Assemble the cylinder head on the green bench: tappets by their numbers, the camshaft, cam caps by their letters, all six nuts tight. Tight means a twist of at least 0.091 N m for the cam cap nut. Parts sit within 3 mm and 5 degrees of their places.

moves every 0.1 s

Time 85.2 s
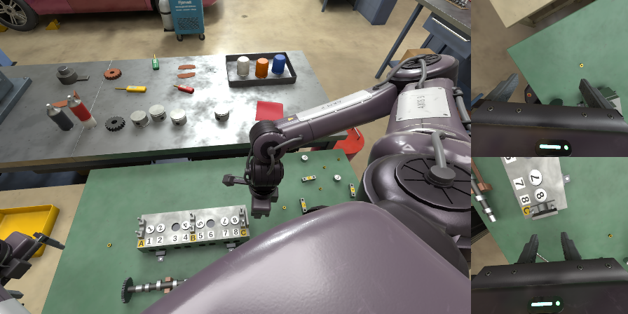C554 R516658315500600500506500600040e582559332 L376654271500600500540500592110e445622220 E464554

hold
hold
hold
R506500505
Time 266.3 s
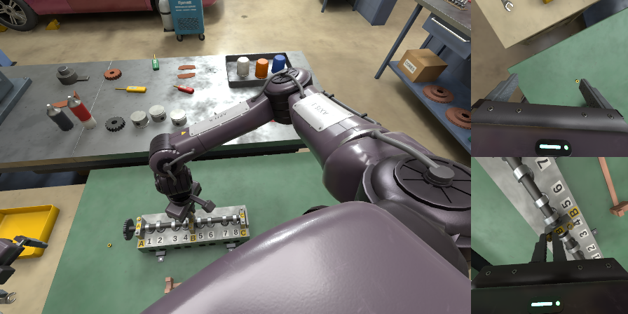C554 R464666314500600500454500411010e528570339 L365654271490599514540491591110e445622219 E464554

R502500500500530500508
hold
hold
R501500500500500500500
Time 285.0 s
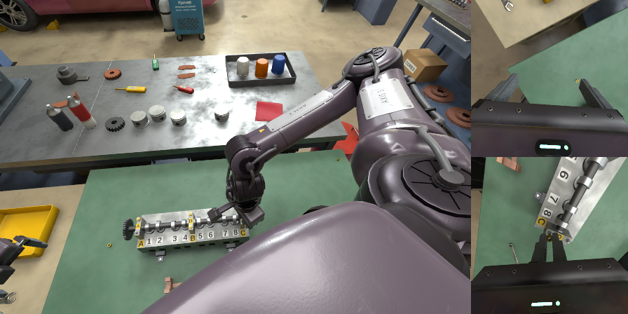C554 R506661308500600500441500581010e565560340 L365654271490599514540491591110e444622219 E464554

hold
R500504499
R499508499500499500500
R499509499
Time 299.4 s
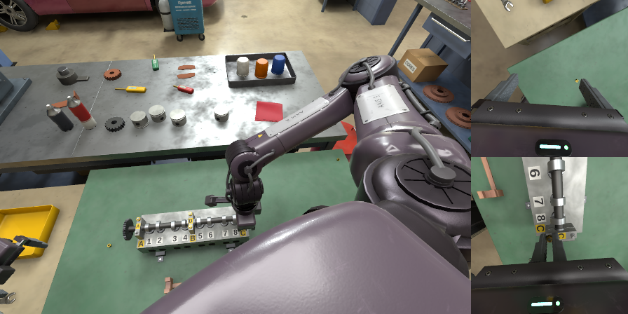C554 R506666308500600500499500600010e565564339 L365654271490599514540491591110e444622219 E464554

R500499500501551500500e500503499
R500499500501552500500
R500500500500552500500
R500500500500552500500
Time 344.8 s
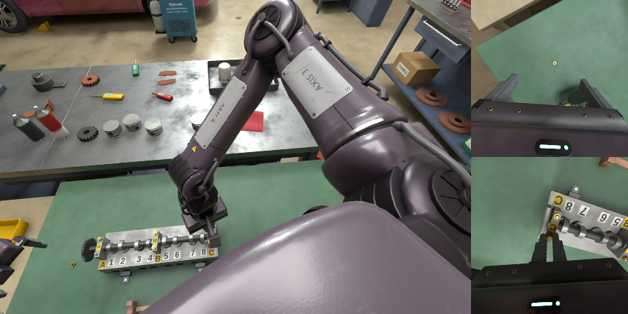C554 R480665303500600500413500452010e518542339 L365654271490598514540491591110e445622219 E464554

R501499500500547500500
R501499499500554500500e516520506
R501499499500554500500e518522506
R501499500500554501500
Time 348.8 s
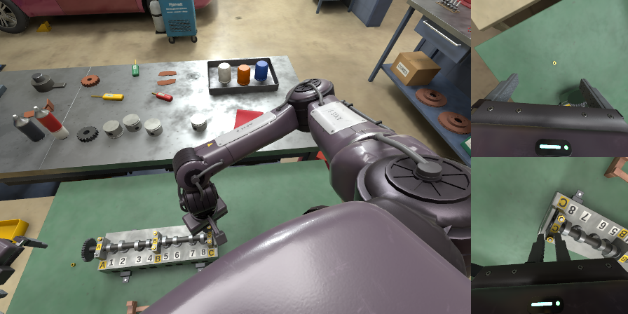C554 R480665303500600500427500431018e540576339 L365654271490598514540491591110e445622218 E464554

R500499500500447500500e488477507
R501500499500446500500
R501499499500446500500e492486503
R501499499500446500500
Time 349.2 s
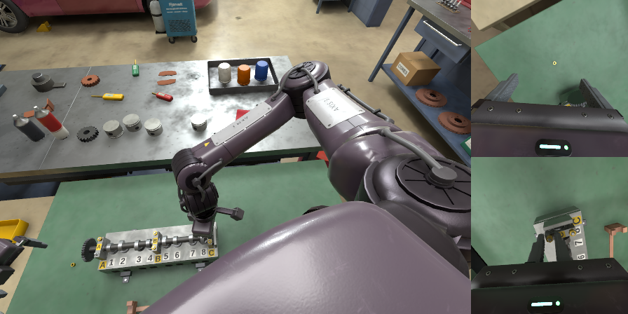C554 R480665303500600500501500400018e536568341 L365654271490598514540491591110e445622218 E464554

R500499499500445500500
R501500499500445500500e493488502
R500499500500446500500e495490502
R500499500500446500500
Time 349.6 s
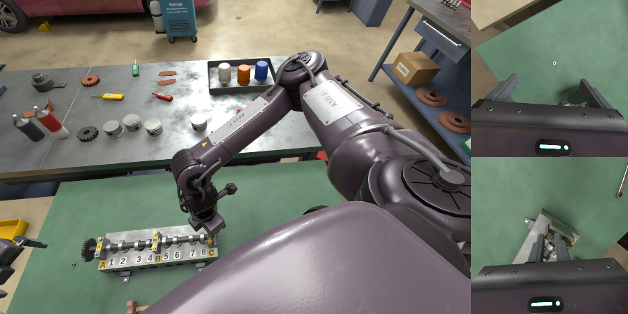C554 R480665303500600500576500435018e534563342 L365654271490598514540491591110e445622218 E464554

R501500499500446500500
R501499499500446500500
R501499499500446500500
R501499500500446500500e491487500
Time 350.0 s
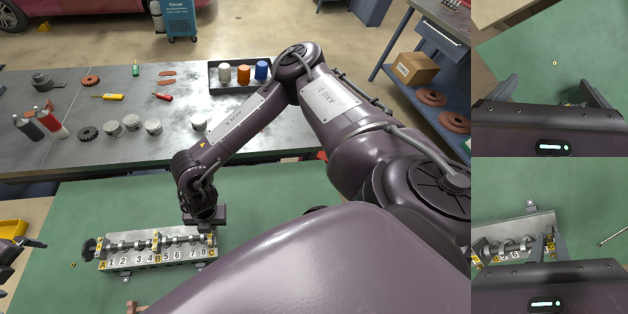C554 R480665303500600500599500512018e531560342 L365654271490598514540491591110e445622218 E464554

R501500499500446500500
R500500499500446500500
R501499499500446500500e490486499
R501499500500446500500
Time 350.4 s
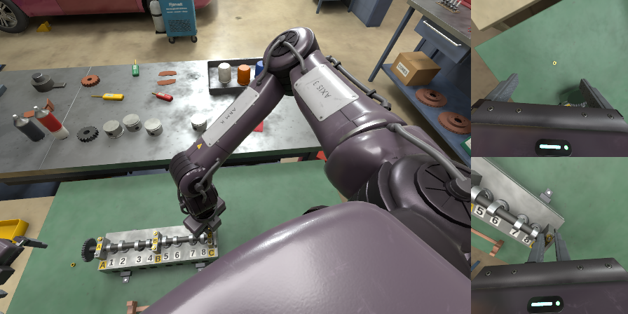C554 R480665303501600501558499582018e527554342 L365654271490598514540491591110e445622218 E464554

R501499499500446500500e494491500
R501500499499446500500e498496500
R501499500499446500500e500497500
R501499500500445501500e501501500 Le498500500
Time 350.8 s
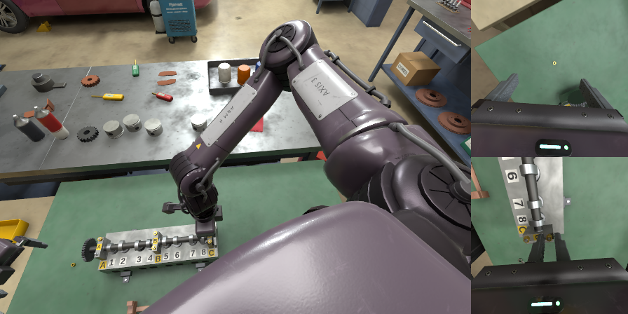C554 R480665303500600500478500597018e525551341 L365654271490598514540491591110e445622218 E464554

R501500499500445500500e500501501
R501500499500446500500e500501500
R500499499500446500500e500499500 Le498500501
R501499500500446500500e500500500 Le498499502
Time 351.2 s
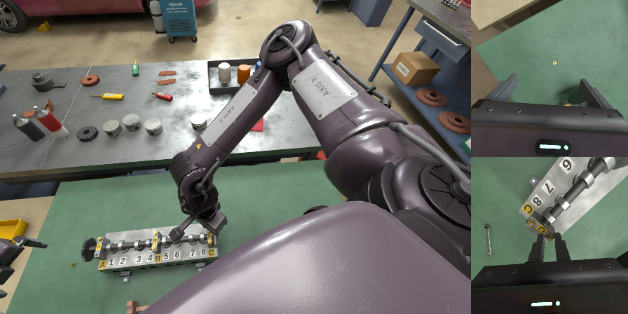C554 R480665303500600500418500558018e525551341 L365654271490599514540491591110e445622218 E464554

R501499500500445500500e500499500
R501500499500445500500
R500500499500446500500
R500499499500450500500e480477493
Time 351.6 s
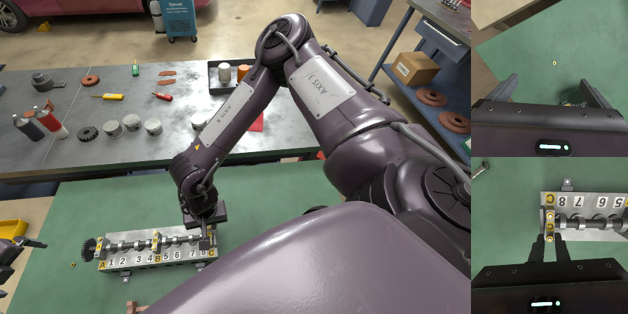C554 R480665303500600500405500468018e523548341 L365654271490598514540491591110e445622219 E464554

R501499499500469500500e480478492
hold
R501500500500499500500
R502500500500500500483
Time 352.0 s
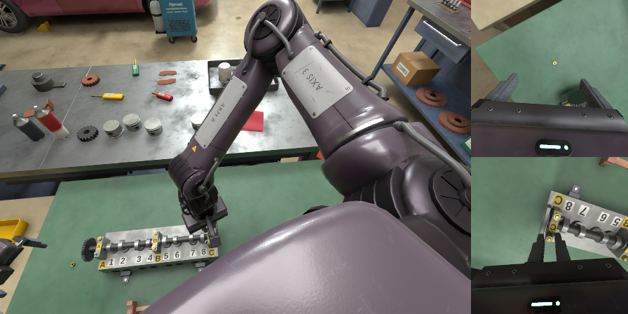C554 R480665303500600500413500451018e518542339 L365654271490598514540491591110e445622219 E464554

hold
hold
hold
hold
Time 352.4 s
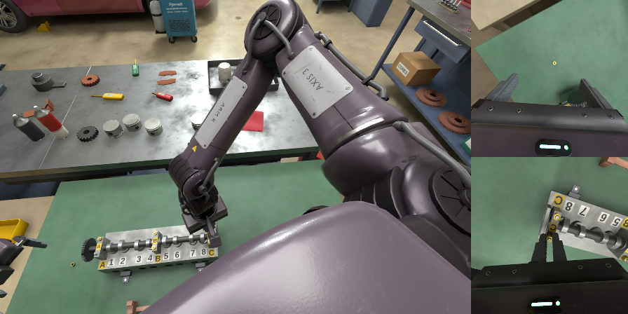C554 R480665303500600500413500452010e518542339 L365654271490598514540491591110e445622219 E464554

hold
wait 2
R501499500500522500500
R501499500500544500500
R501499499500551500500e515520506
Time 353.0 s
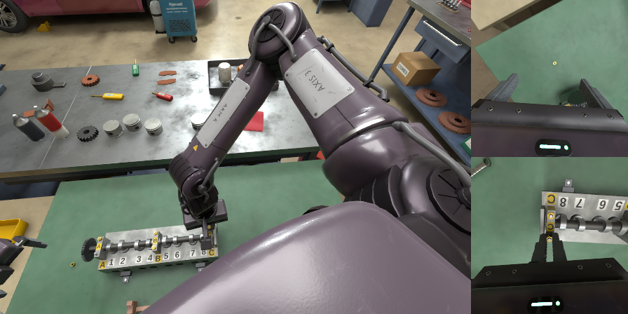C554 R480665303500600500401500483010e521545340 L365654271490598514540491591110e445622219 E464554

R501499500500551500500e518522506
R501499500500552500500
R502499500500552500500
R502499500500551500500
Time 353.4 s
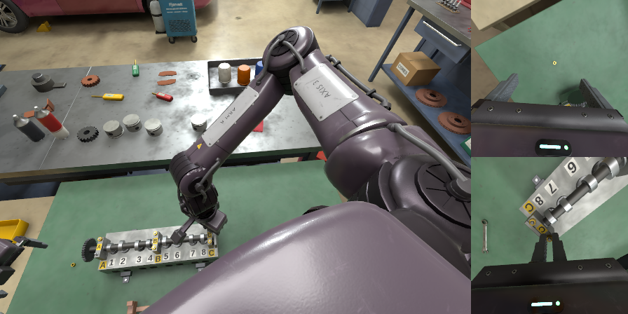C554 R480665303500600500419500559010e527554342 L365654271490598514540491591110e445622219 E464554

R502499500500551500500
R502499500500551500500
R502500500501551500500
R502500500501552500500
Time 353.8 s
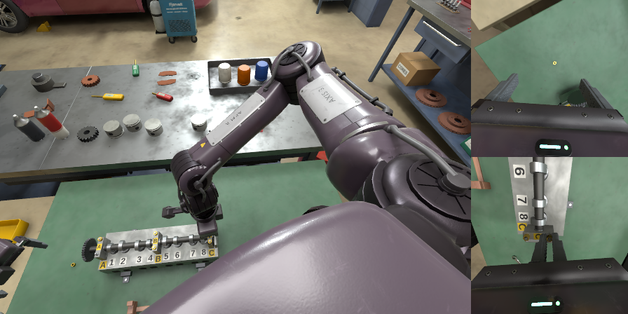C554 R480665303500600500485500599010e532560342 L365654271490598514540491591110e445622219 E464554

R502500500500551500500
R502500500500551500500e504508499
R502500500500552500500e501504499
R502500500500551500500
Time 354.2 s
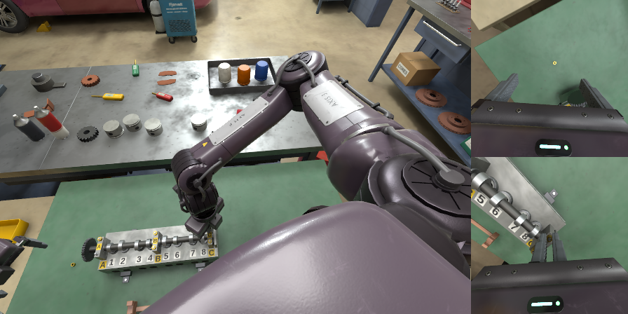C554 R480665303500600500552500585010e534564342 L365654271490598514540491591110e445622219 E464554

R502500499500551500500
R502500499500552500500e503508498
R502500499500551500500
R502500499500551500500
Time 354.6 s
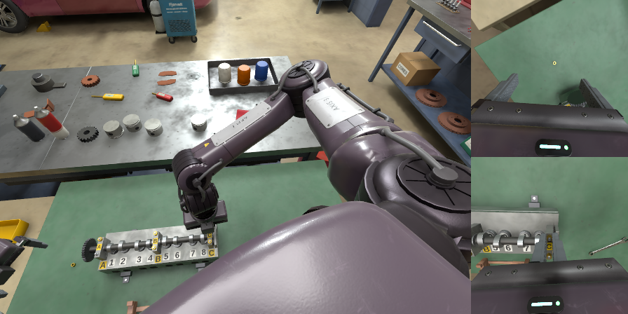C554 R480666303500600500599500513010e537568341 L365654271490598514540491591110e445622219 E464554

R502500499500552500500
R501500499500552500500
R501500499500551500500e500504499
R501500499500551500500e498498501
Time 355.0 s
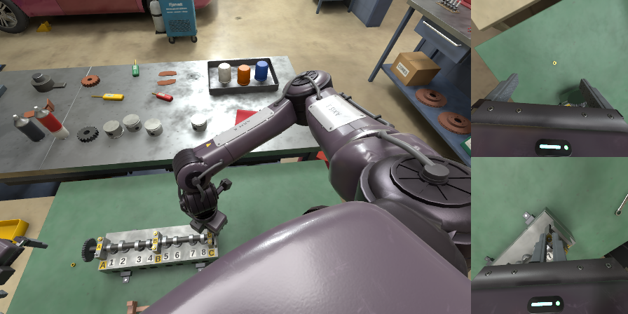C554 R480666303500600500578500438010e538572340 L365654271490598514540491591110e445622218 E464554

R501500500500549500500e497495502
R501500500500541500500
R501500500500532500500
R501500500500528500500e501503499
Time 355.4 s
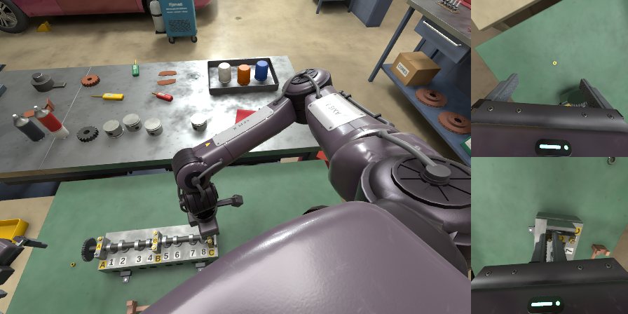C554 R480665303500600500526500404010e538572341 L365654271490598514540491591110e445622219 E464554

R501500500500527500500e498496501
R501500500500527500500e496493502
R501500500500526500500
R501500500500517500500
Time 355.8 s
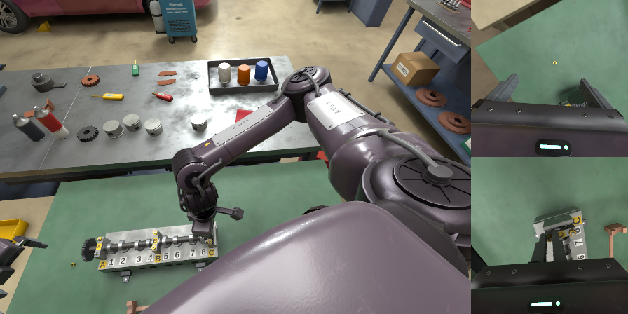C554 R480665303500600500487500401010e538570341 L365654271490598514540491591110e445622219 E464554

hold
hold
R501500500500512500500
R501500500500522500500
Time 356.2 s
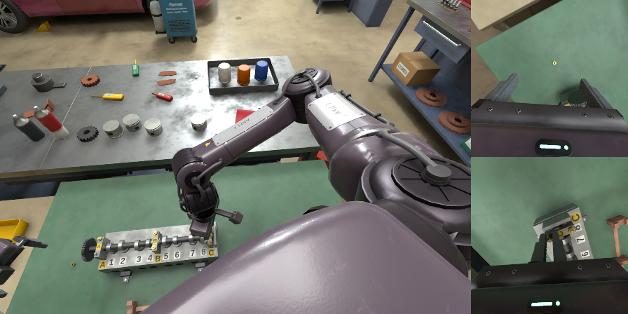C554 R480665303500600500480500402010e538571341 L365654271490598514540491591110e445622219 E464554

R500500500500516500500
hold
hold
R500500500501501501511
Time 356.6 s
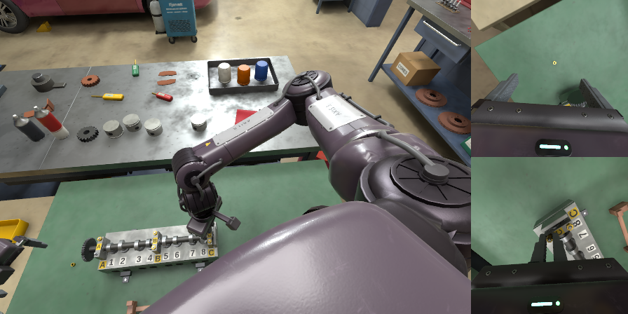C554 R480665303501600499462500408011e538572340 L365654271490598514540491591110e445622219 E464554

hold
R500500500500500500500
hold
hold
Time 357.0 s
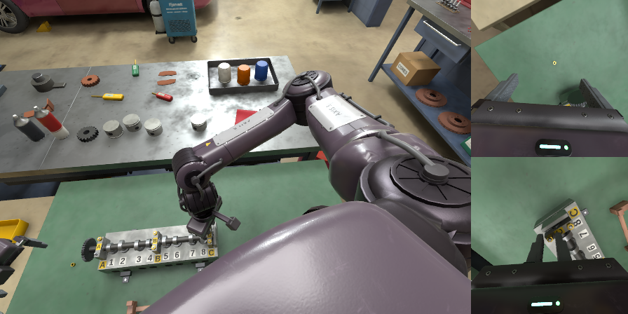C554 R480665303500600500461500408022e538572340 L365654271490598514540491591110e445622219 E464554

R501499499
R501498499e498496501
R501492499e496488503
R501485499e495483504
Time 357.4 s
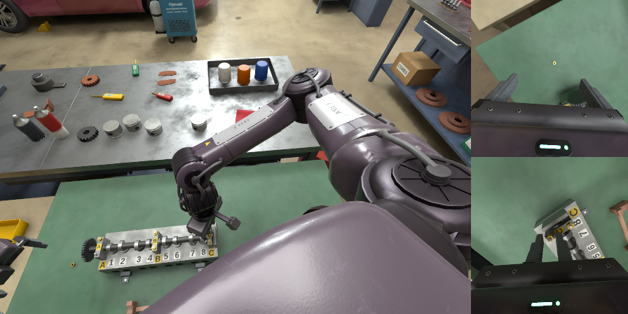C554 R480664303500600500461500408022e538570341 L365654271490598514540491591110e445622219 E464554

R501483499e495484503
R501484499e496484503
R501490499
hold
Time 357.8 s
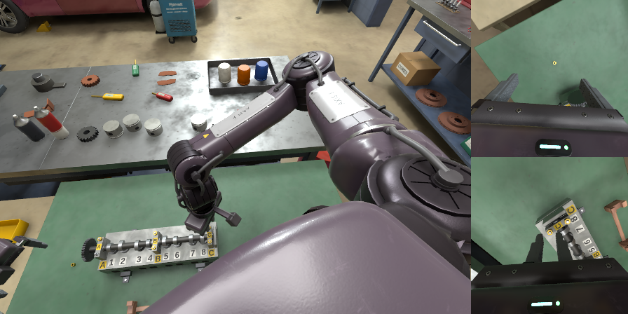C554 R480658303500600500462500408022e537563342 L365654271490598514540491591110e445622219 E464554

hold
hold
B502503501
B507510505
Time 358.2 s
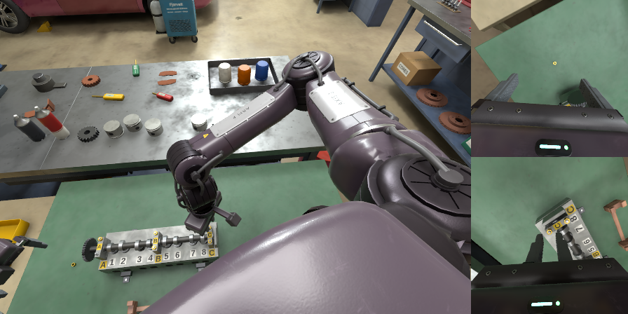C554 R480658303500600500462500408022e536563342 L365654271490598514540491591110e444622219 E464554

B514521511
B520532517
B526541521
B530547524
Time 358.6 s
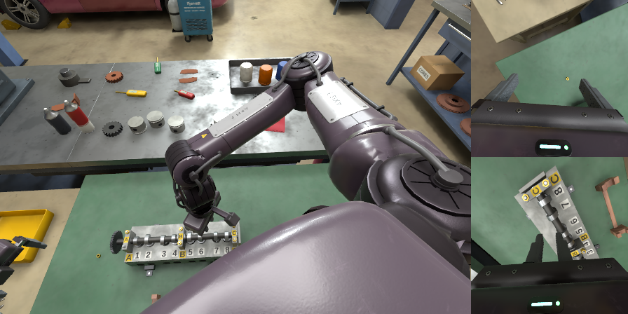C554 R479658303500600500462500408022e539564342 L364654271490599514540491591110e446622219 E464554

B532551526
B532551526
B531549526
B528545524
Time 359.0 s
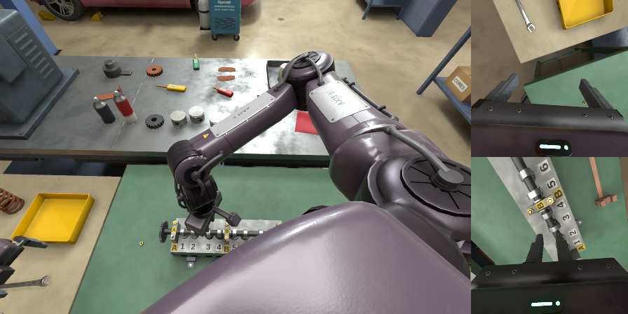C554 R481658303500600500462500408022e542563342 L366654271490599514540491591110e449622219 E464554

B524539520
B518530515
B512519510
B506508505
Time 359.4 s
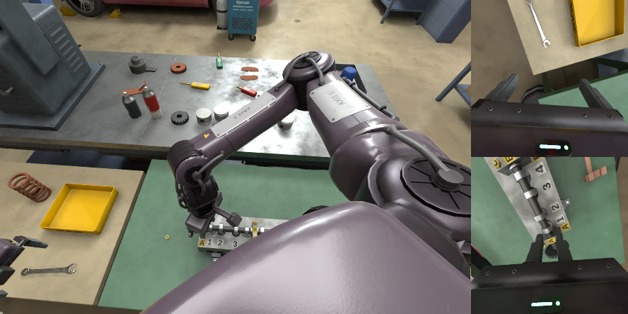C554 R482658303501600500462500408022e540563343 L367654271490599514540491591110e448622219 E464554

hold
hold
hold
hold
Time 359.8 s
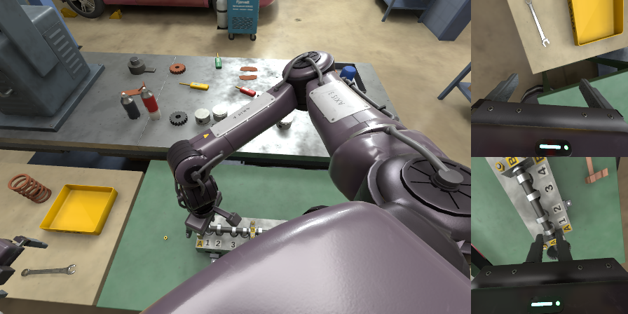C554 R480658303500600500462500408022e536563342 L365654271490598514540491591110e444622218 E464554

R497500499
hold
hold
hold
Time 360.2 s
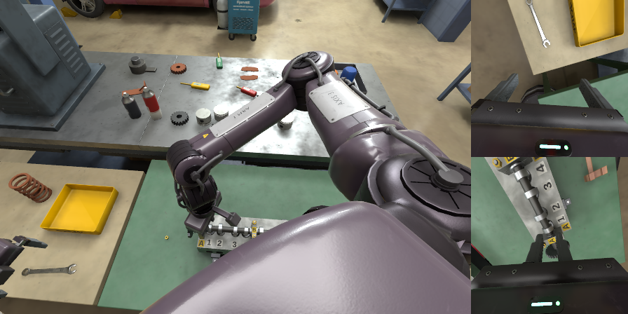C554 R480658303500600500462500408022e537563342 L365654271490598514540491591110e445622219 E464554

hold
R501499499500480500500
R500499499500459500500
R500500499500452500500
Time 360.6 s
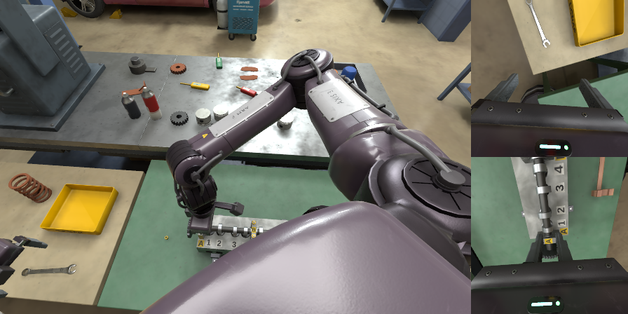C554 R480658303500600500501500400022e536562342 L365654271490598514540491591110e445622219 E464554

R501500499500452500500e495491501
R501499500500453500500
R501499500500452500500e494488501
R501500499500452501500
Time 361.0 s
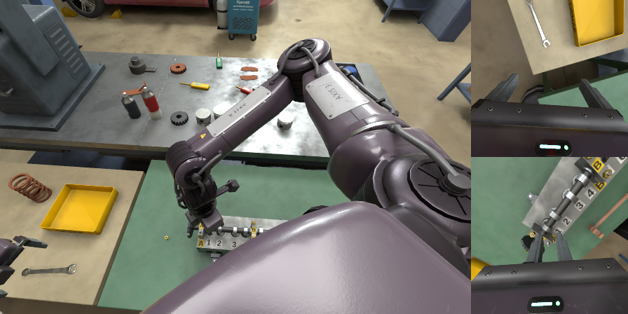C554 R480658303500600500568500427022e534558343 L365654271490598514540491591110e445622219 E464554

R500499499500452501500
R501499499500452500500
R501499499500452500500e493488500
R501500499500452500500
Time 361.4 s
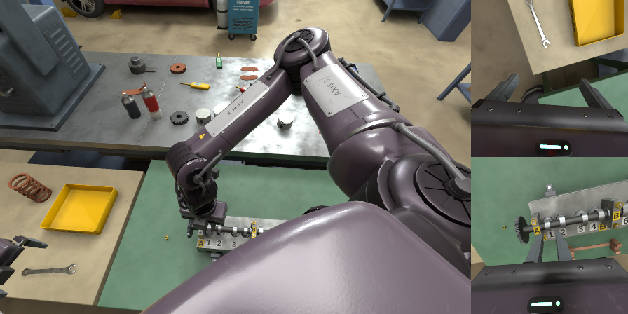C554 R480658303500600500600500492022e532554343 L365654271490598514540491591110e445622219 E464554

R499500500500455500500
R495499500500469500500
R489498500500483500500
R482498500500487500500
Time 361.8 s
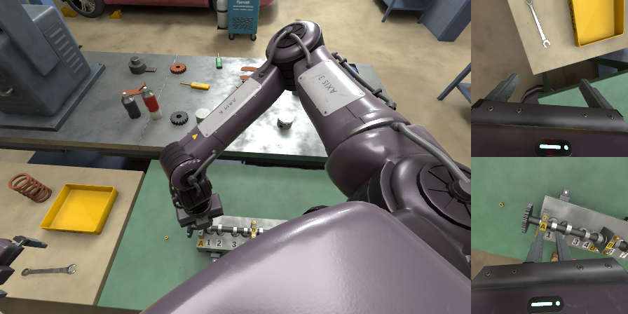C554 R478658303501600500595500532022e528551342 L365654271490598514540491591110e445622219 E464554

R477498500500485501500
R475498500500483501500
R475498500500482500500
R476499500500483500500e476495492
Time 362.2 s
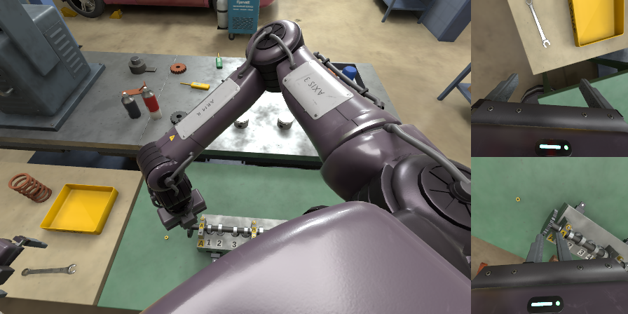C554 R465657303500600500582500558022e519550339 L365654271490598514540491591110e445622219 E464554

R476501500500483500500
R476504500500483500500
R476509500500483501500
R476519500500483501500
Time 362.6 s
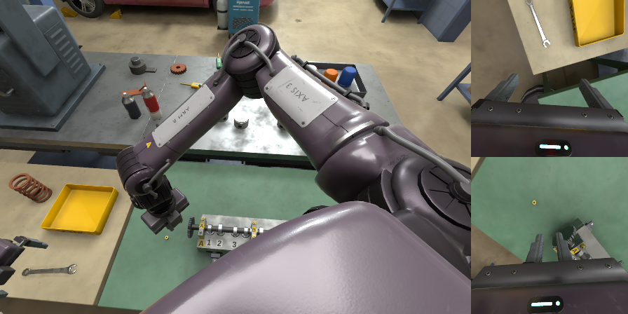C554 R455660303500600500566500575022e509550335 L365654271490598514540491591110e445622219 E464554

R476528500500483500500
R476535501500483500500
R477539501500483501500
R480540500500485501500
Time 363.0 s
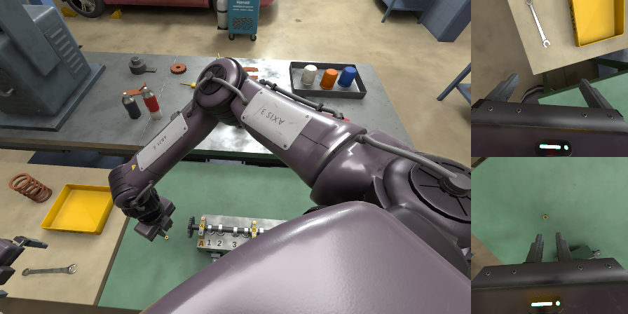C554 R443678304501600499541500591022e498559327 L365654271490598514540491591110e445622218 E464554

R484538500501488501500
R491529500501493501500e491527485
R498519500
R502510500
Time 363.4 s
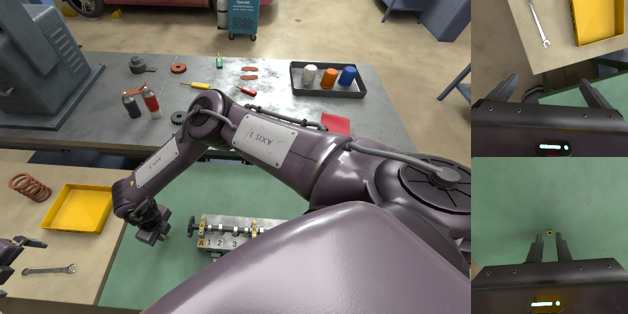C554 R439689304500600500533500594022e493569320 L366654271490598514540491591110e445622219 E464554

hold
hold
hold
hold
R502506500
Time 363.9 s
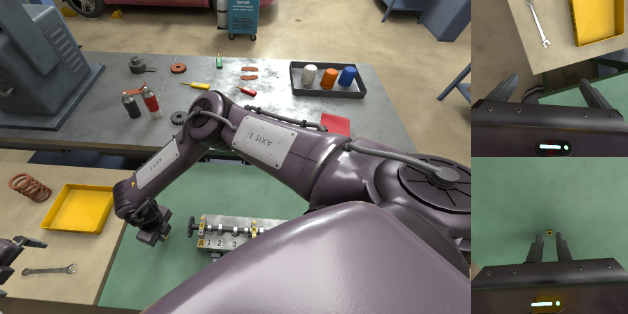C554 R439689303500600500533500594022e493570320 L365654271490598514540491591110e445622219 E464554

R502513500500499500500e501514494
R502515499e504519494
R502514500e504518494
R502508500e502511496
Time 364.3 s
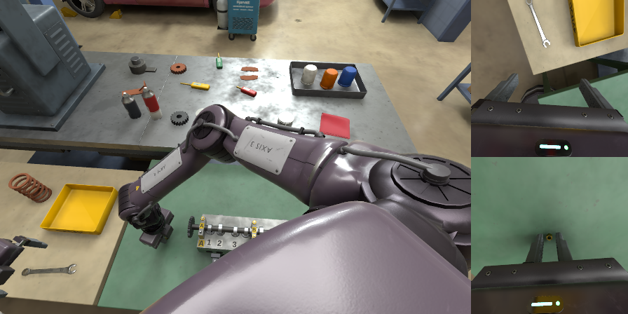C554 R440696304500600500532500595022e494577318 L365654271490598514540491591110e445622219 E464554

hold
hold
R501499500500500500478
hold
hold
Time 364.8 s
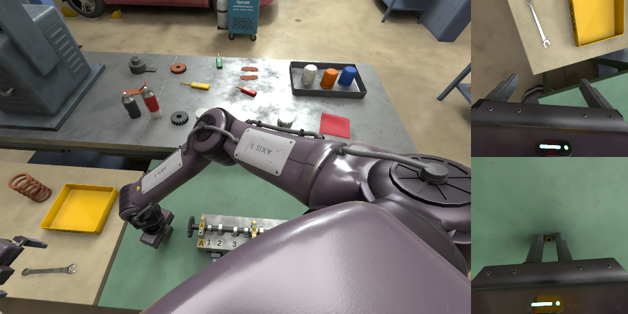C554 R440696304500600500532500595020e494577317 L365654271490598514540491591110e445622219 E464554

hold
hold
hold
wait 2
R503491499
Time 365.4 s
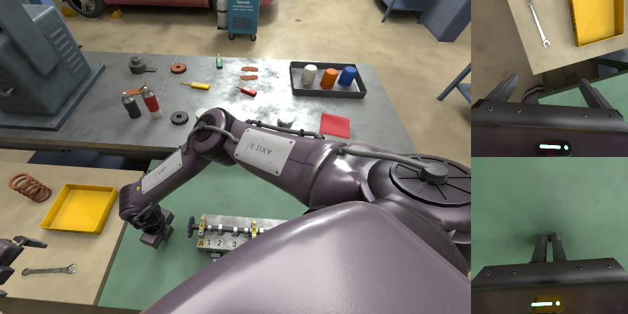C554 R440696304501600500532500595010e494577317 L365654271490598514540491591110e445622219 E464554

R504481499500498501500
R509468499500493501500
R516457498500488500500
R521453498500484499500
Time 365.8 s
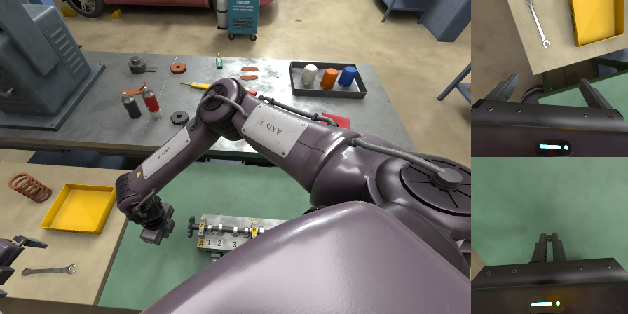C554 R444680303499600500519500598010e498568325 L366654271490598514540491591110e445622219 E464554

R523454497499483499500
R524458497499482499500
R523462497500482500500
R523469496500482500500
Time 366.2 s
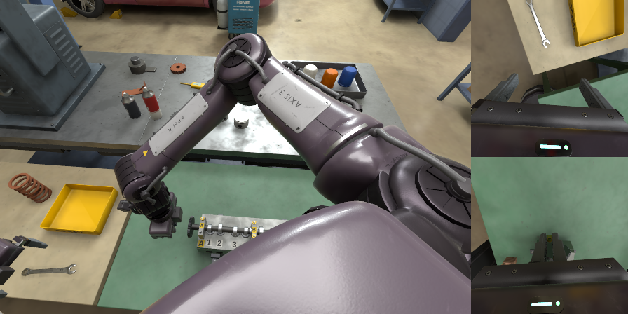C554 R454662302499600500492500600010e506553333 L365654271490598514540491591110e445622219 E464554

R523476496500482499500
R523482497500482499500e511478505
R523486497500482500500e511482504
R523491497500482500500
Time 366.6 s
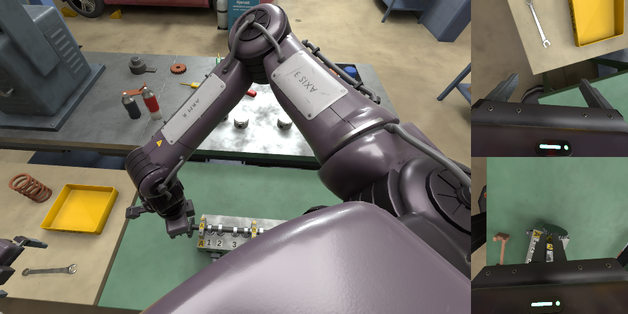C554 R464655301500600500464500593010e512543336 L365654271490598514540491591110e445622219 E464554

R523495497499482500500
R522500497500482500500
R520505497500484500500
R513512497500490500500
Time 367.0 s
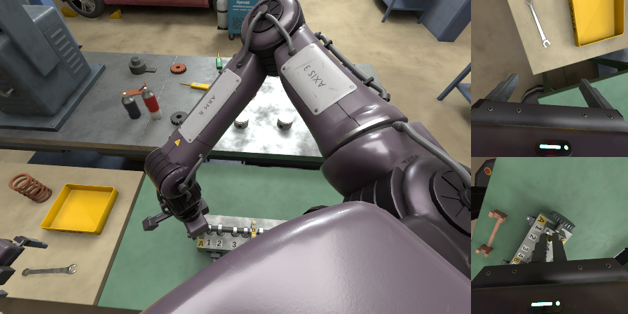C554 R473656300500600500442500581010e516541338 L365654271490598514540491591110e445622219 E464554

R506516499500496500500e500514501
R502511499e502513502
R501503500
hold
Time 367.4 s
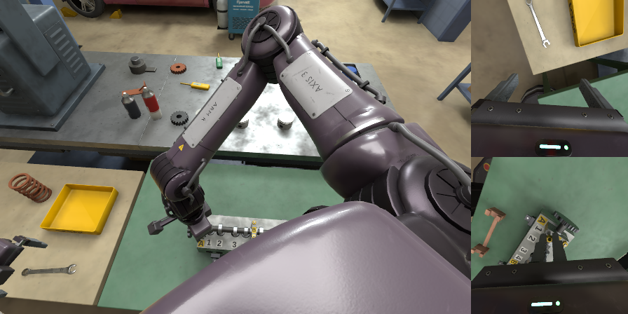C554 R473660299500600500440500580010e517545339 L365654271490598514540491591110e445622219 E464554

hold
R501502498
R501506498
R501507499
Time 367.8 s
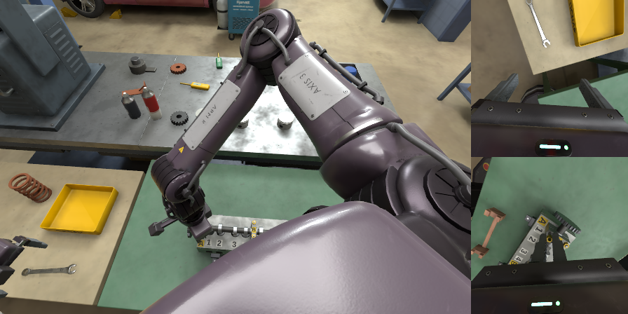C554 R474662299500600500440500580010e516546339 L365654271490598514540491591110e445622219 E464554

R501506500e501510501
R501506500e504512502
R501505500e505512502
R501502499
